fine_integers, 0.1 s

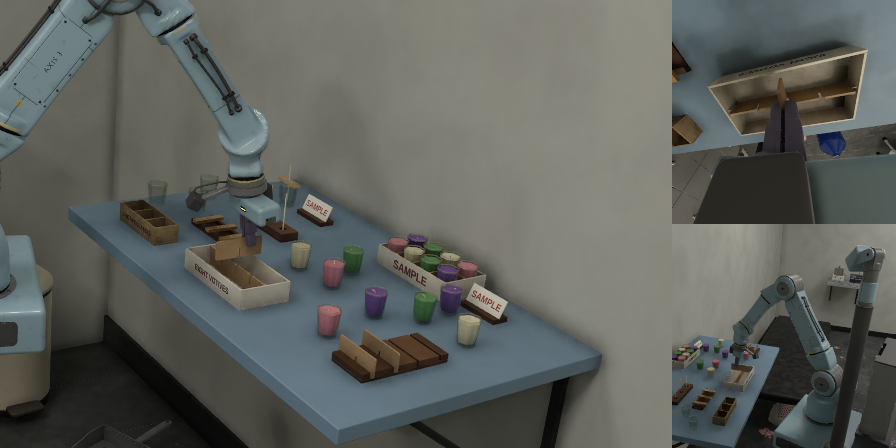R 529 -24 86, 13 3 -99, 28 -96 1, 2. Base. Camera 20 -1760 806, 34 87 -35, 94 -32 11
52947,-2368,8564,-30899,-4366,-2135,156,0,0,0

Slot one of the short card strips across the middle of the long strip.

52844,-2171,7764,-30874,-4500,-2134,0,-15,5,-3
